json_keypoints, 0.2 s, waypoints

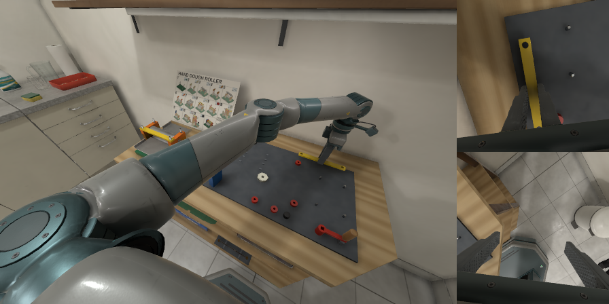R 405 -446 184, 0 0 -100, -69 -72 0, 128. L 737 -101 44, 0 0 -100, -100 1 0, 19. Base. Head 29 44. Camera 127 36 546, 63 35 -70, 49 -87 0
{"right": {"points": [405.4, -446.7, 303.9, 456.3, -392.8, 183.9, 353.9, -499.6, 183.8]}, "left": {"points": [736.3, -101.0, 164.2, 717.1, -100.8, 44.1, 756.2, -101.3, 44.2]}, "base": [0.0, 0.0, 0.000], "head": [0.507, 0.769]}

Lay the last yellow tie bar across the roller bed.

{"right": {"points": [405.2, -446.4, 304.0, 456.2, -392.6, 184.1, 353.7, -499.4, 184.0]}, "left": {"points": [721.4, -55.1, 195.0, 711.1, -55.3, 75.1, 731.3, -55.5, 75.0]}, "base": [-0.1, 0.1, 0.000], "head": [0.505, 0.769]}
